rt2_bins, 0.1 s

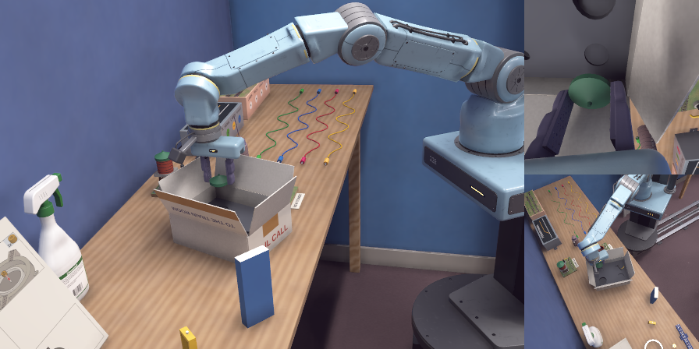R 754 12 111, 0 0 -100, 80 -59 1, 41. Base. Camera 928 1112 642, -23 -87 -44, -95 29 -8

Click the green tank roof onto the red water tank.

0 121 126 145 128 127 159 146 128 128 128
